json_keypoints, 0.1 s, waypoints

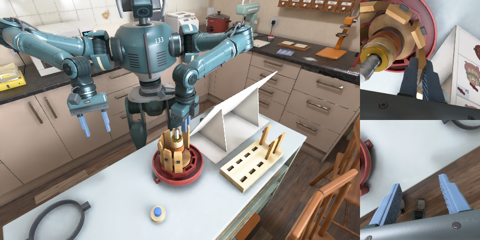R 484 -198 203, 30 6 -95, 18 -98 0, 55. L 489 106 165, -1 1 -100, -74 67 1, 9. Base. Camera 996 3 617, -77 13 -63, 18 98 -2
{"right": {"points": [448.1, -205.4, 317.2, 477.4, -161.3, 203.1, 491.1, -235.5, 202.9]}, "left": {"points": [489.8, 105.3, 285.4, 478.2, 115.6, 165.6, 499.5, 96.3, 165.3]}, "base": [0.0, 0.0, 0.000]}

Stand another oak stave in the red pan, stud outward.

{"right": {"points": [449.0, -205.0, 317.1, 477.7, -161.1, 202.7, 491.6, -235.2, 202.6]}, "left": {"points": [488.0, 105.5, 279.3, 479.5, 112.9, 159.4, 494.4, 99.5, 159.2]}, "base": [0.5, -0.5, 0.000]}
